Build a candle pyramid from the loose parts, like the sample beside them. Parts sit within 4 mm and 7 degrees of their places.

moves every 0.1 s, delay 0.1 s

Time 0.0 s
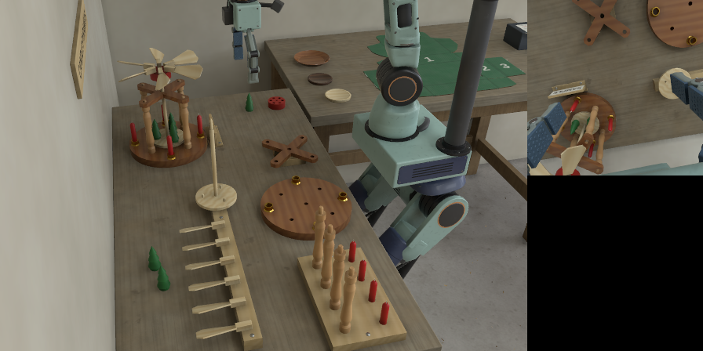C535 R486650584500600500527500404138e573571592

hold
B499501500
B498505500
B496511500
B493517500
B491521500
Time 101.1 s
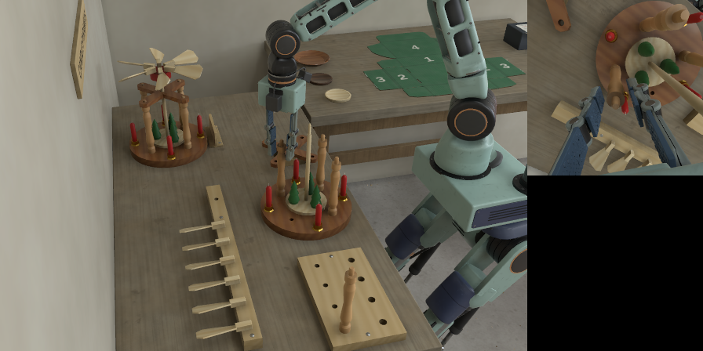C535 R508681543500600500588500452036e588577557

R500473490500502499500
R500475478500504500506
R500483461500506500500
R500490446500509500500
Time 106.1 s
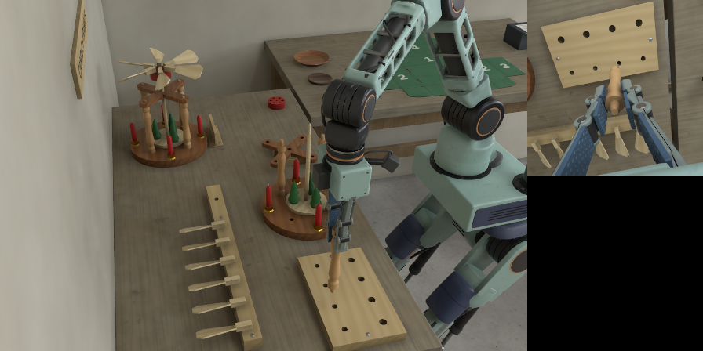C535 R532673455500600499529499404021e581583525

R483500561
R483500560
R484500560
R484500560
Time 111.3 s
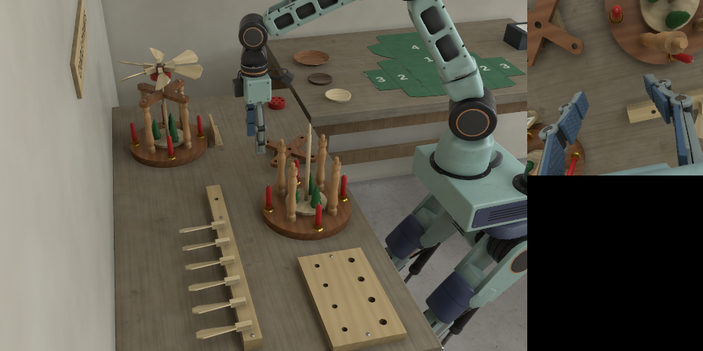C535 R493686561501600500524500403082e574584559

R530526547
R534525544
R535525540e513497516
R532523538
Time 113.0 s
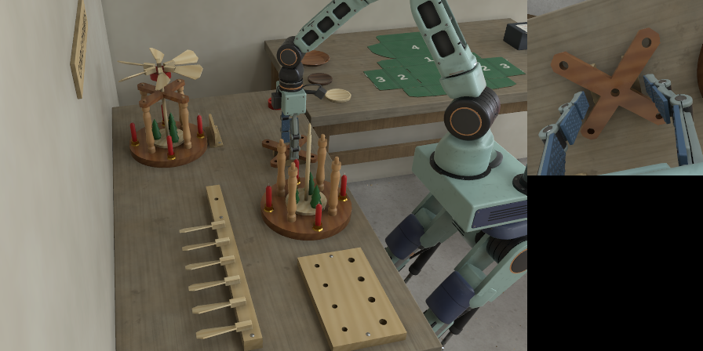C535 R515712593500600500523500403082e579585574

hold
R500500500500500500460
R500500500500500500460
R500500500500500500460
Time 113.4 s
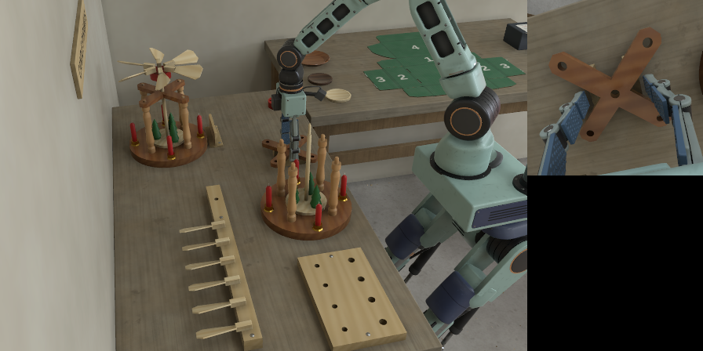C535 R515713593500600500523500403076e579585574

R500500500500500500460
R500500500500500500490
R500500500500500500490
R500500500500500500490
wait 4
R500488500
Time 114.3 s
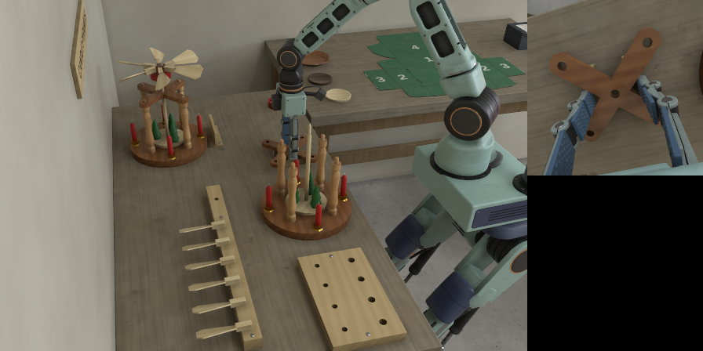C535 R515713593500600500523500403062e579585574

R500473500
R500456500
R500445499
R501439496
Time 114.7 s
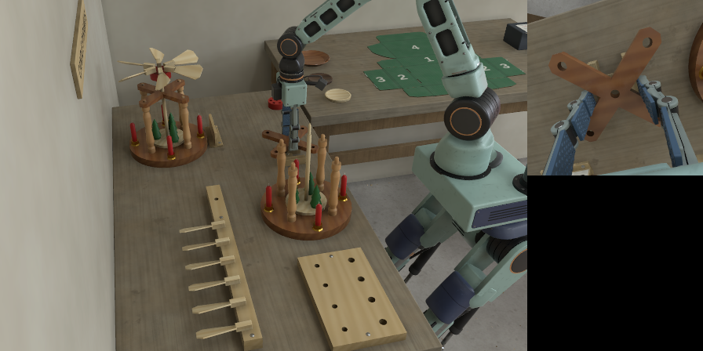C535 R515702593499600500523500403062e584581571

R501438492
R502442482
R504446471
R506455458
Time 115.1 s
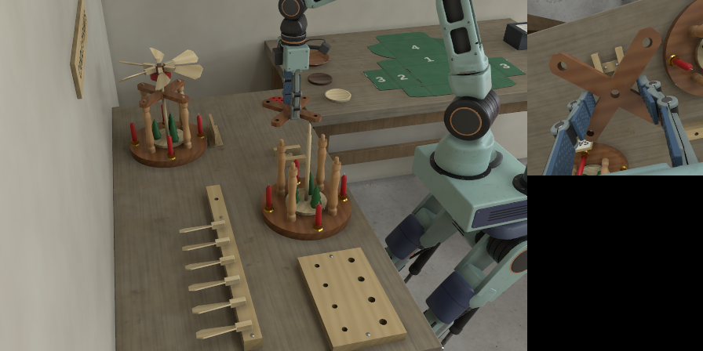C535 R516673588499600500523500403062e597574561

R507464450
R507472444
R508476441
R509479442
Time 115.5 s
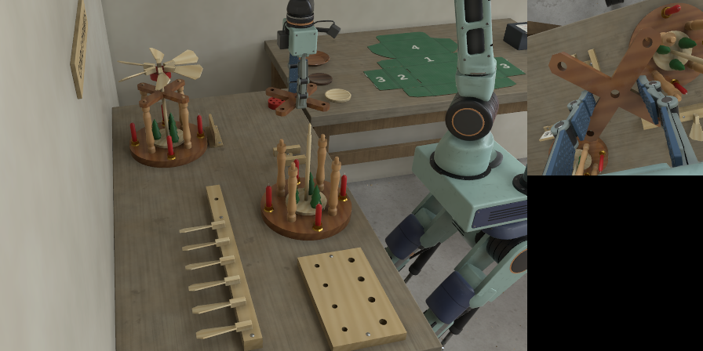C535 R519659568500600501523501403062e604572554

R509480442
R508483445
R506489451
R504501467
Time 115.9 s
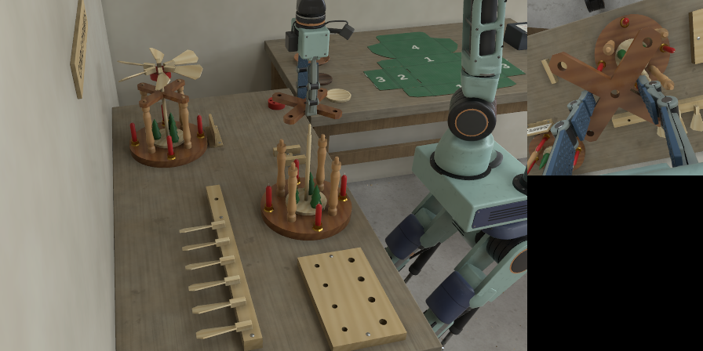C535 R523650541500600501523501403062e610570548

R502511482
R501510494
R500504498
hold
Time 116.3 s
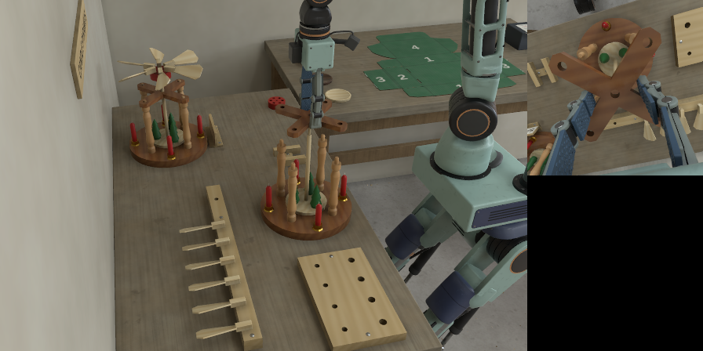C535 R524652534500600500523500403062e610570548

hold
R500503501
R500506501
R499510501
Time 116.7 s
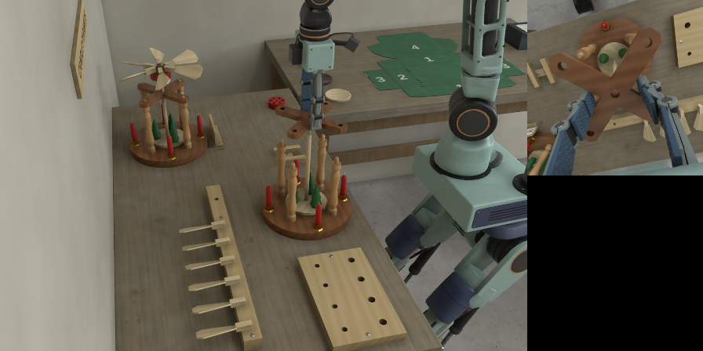C535 R524653534500600500523500403062e610570548

R499514500
R500516500
R500515500
R500509500
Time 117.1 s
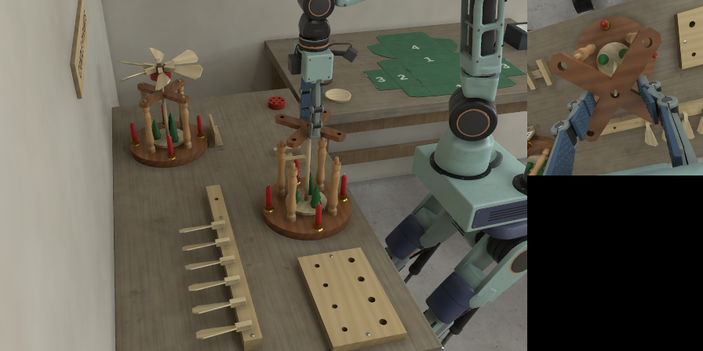C535 R524659534500600500523500403062e609571548

R500503500
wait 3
R500500500
R500501500
R500503499
R500505499
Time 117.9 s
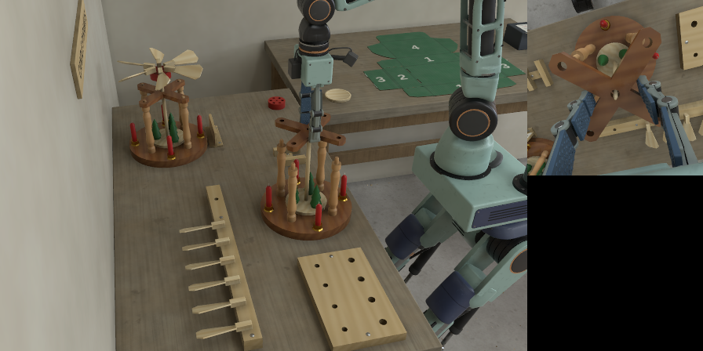C535 R524661534500600500523500403062e608571548

R500505500
R500505500
R500505500
R500506500
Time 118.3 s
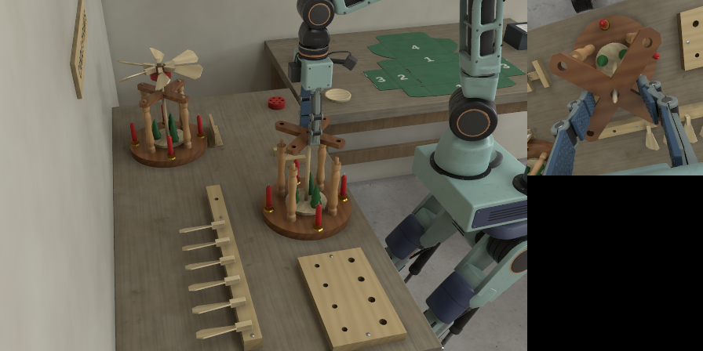C535 R524664534500600500523500403062e608571548

R500506500
R500505500
R500505500
R500505500
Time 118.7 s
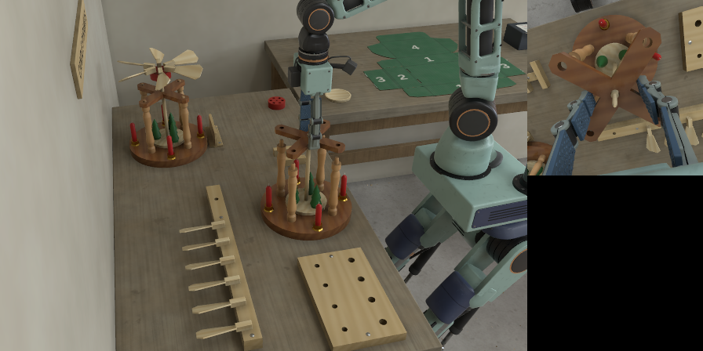C535 R524666534500600500523500403062e607571548

R500506500
R500506500
R500505500
R500505500
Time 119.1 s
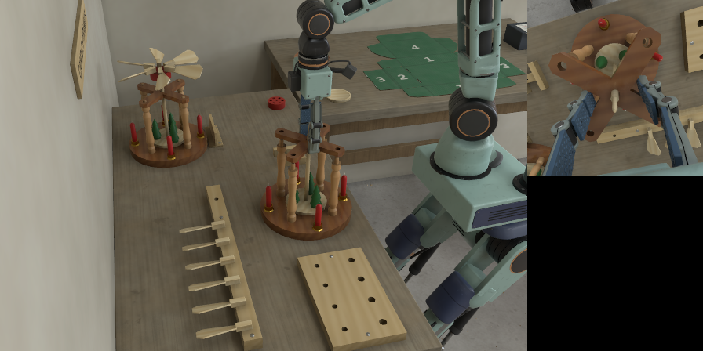C535 R524669534500600500523500403062e606571549

R500506500
R500506500
R500505500
R500505500
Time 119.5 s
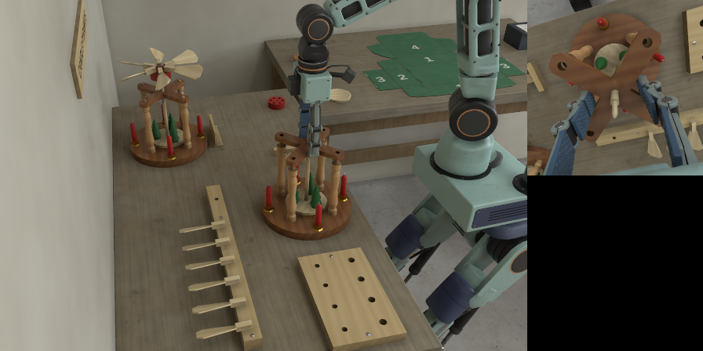C535 R524671534500600500523500403062e605571549

R500505500
R500505500
R500505500
R500506500
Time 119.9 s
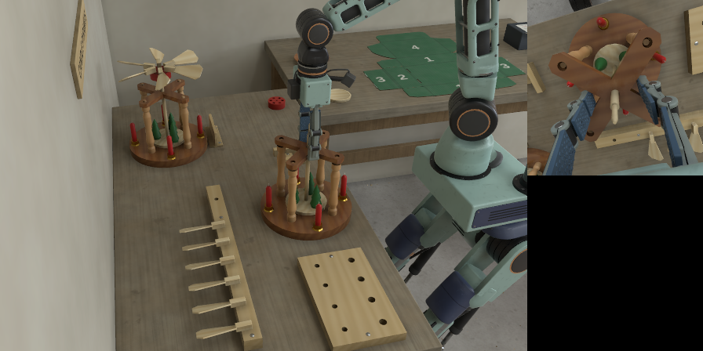C535 R524674533500600500523500403062e604571549

R500506500500500500512
hold
R500500500
hold
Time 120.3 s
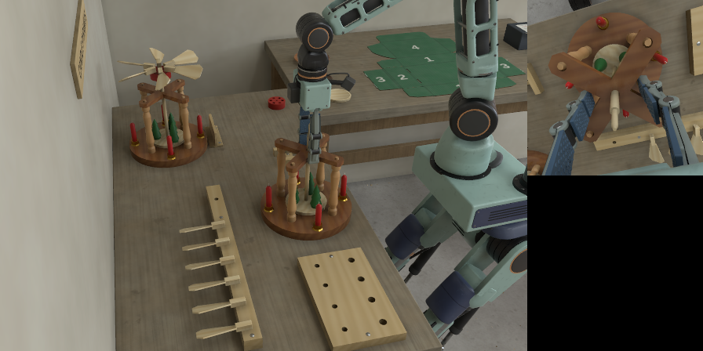C535 R524676533500600500523500403069e604572549

hold
hold
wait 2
R500490500
R500479500
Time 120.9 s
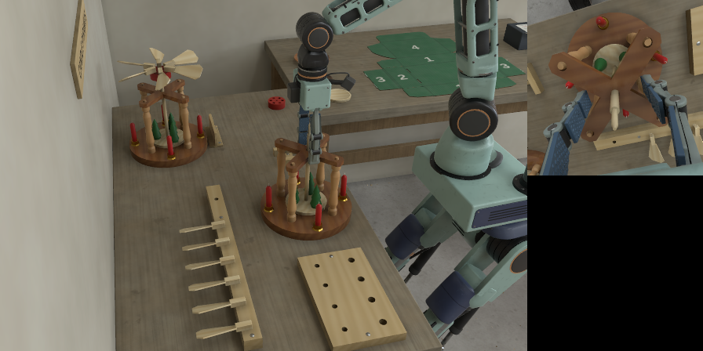C535 R524675533500600500523500403075e604571549

R501473500
R500472500
R500471500
R500470500
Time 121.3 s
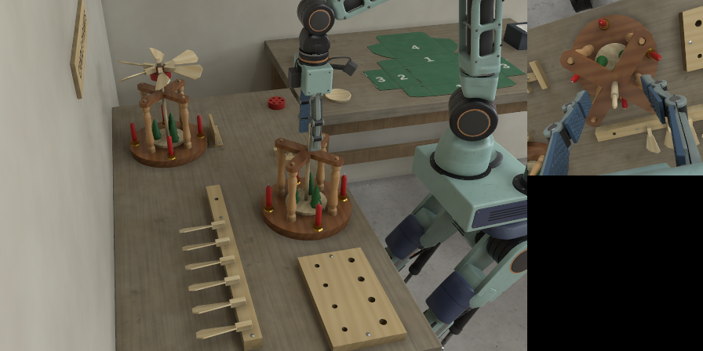C535 R524663534500600500523500403075e608571548

R499469503500501500500
R497470509500503500506
R492480524500506501500
R487494538500509502500
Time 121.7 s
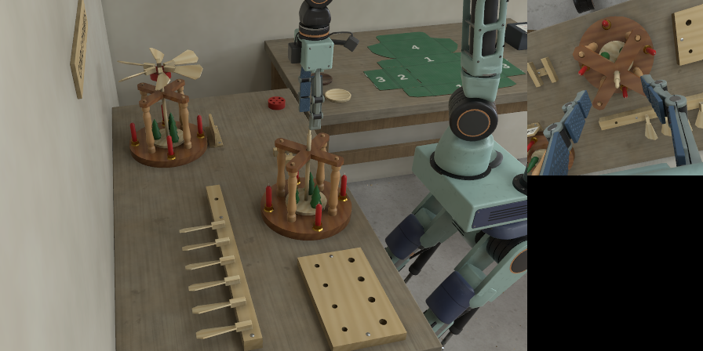C535 R523651535499600500521500402075e610570548

R484509549499512503500
R482519554500513504500
R482525555500514504500
R482527555501516504500
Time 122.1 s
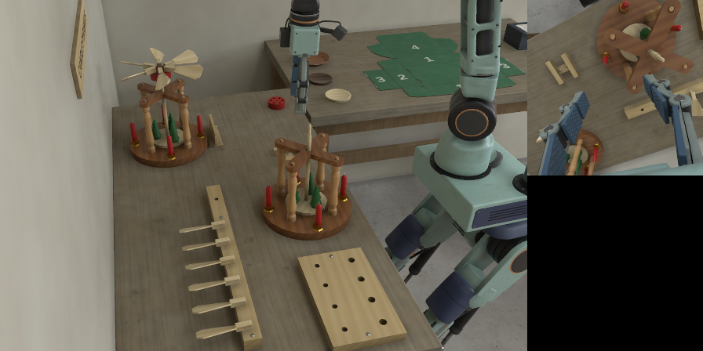C535 R517653555495600500504500400081e607571551

R482527556501517505500
R483526554501516505500
R484526555502516505500
R485527556502516505500
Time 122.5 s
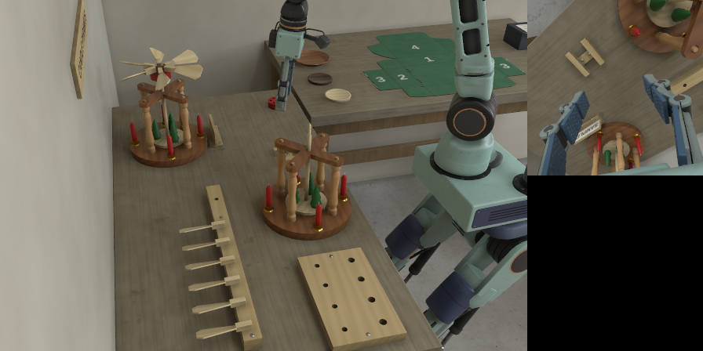C535 R508666581489599502478499403081e597574559

R489527556502516504500
R492527556502515504500e483510521
R496527556503513504500e485510522
R500526557503511503500
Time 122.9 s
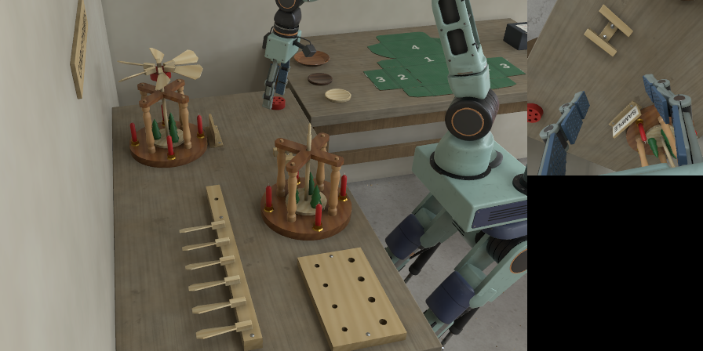C535 R504677603485599506458499409081e590577565

R503527557502508502500
R505527556501504502500
R506526556
R506526557
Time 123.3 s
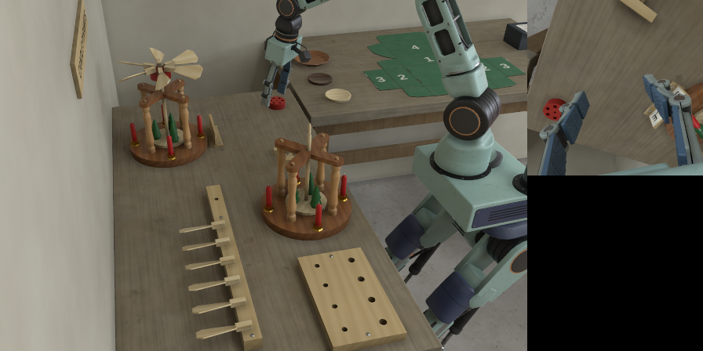C535 R505689631483598510447500415081e582585580

R506527557
R507526556
R507525553
R506523550
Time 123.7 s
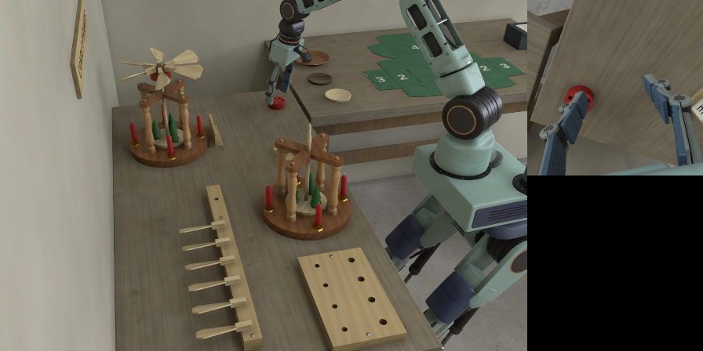C535 R507700652483598510447499415081e578593592

R505519540
R503513528
R501506513
hold
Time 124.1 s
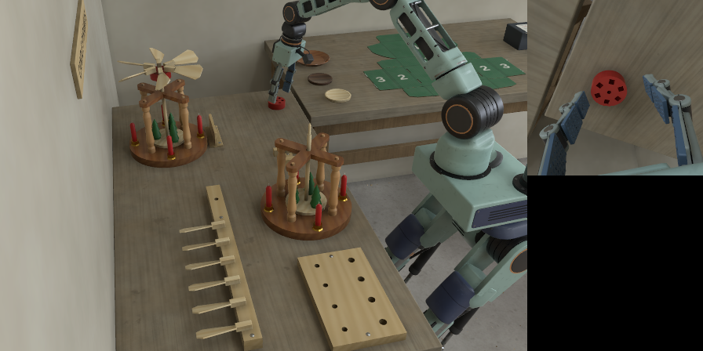C535 R510708670482598510447499415081e576604603

hold
hold
R500500500
R499501502
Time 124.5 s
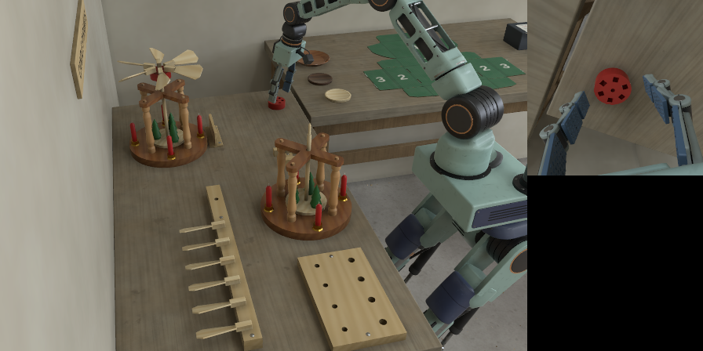C535 R510708671482598511447500415081e576605604

R497504506
R496509507
R497513505
R497515502
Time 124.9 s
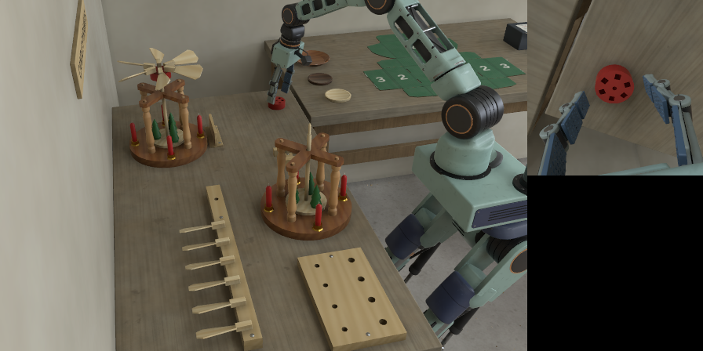C535 R509711673482598510447500415081e575607605

R497517502
R497514502
R499507501
hold
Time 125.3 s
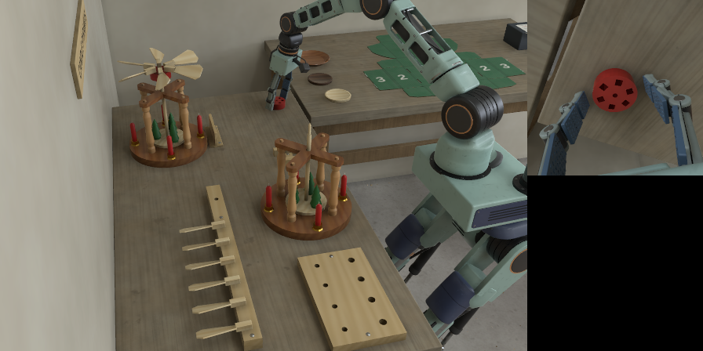C535 R507717674482598511447500415081e573611607

hold
hold
R500500500500500500460
R500500500500500500460
R500500500500500500460
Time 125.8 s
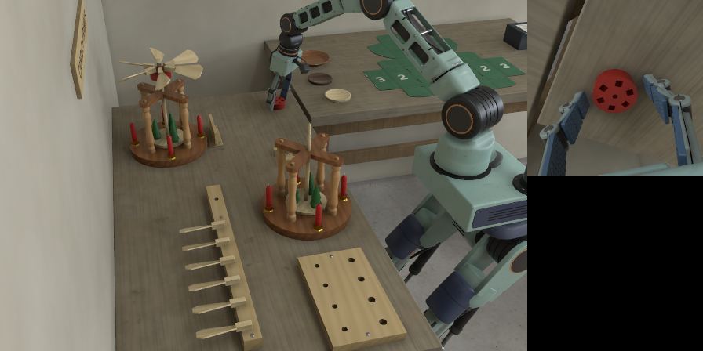C535 R508717674482598511447500415074e573611607

R500500500500500500460
R500500500500500500460
R500500500500500500490
R500500500500500500490
R500500500500500500490
hold
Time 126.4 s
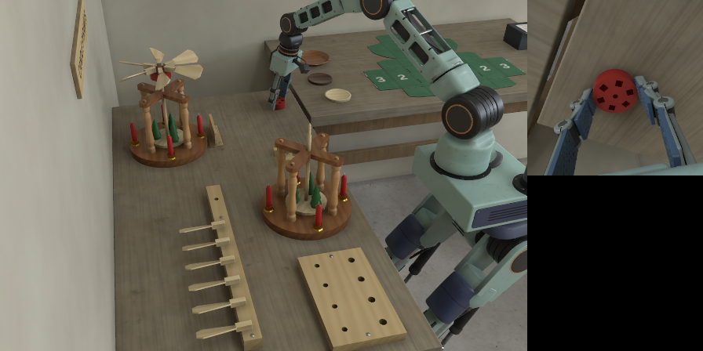C535 R508717674482598511447500415057e573611607

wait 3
R500488497500501500500
R501476490500503500500
R503468474500507500500
R505468458500510500500
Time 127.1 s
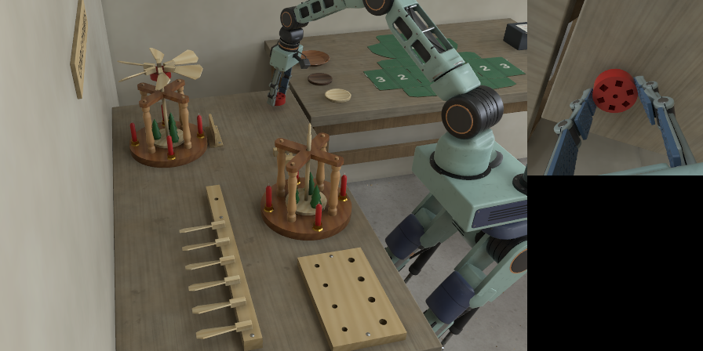C535 R508711670482598511444500417057e574608605

R505469447500512499500
R506471443499514499500e512464456
R506473442499515499500e514468457
R507474443499516499500
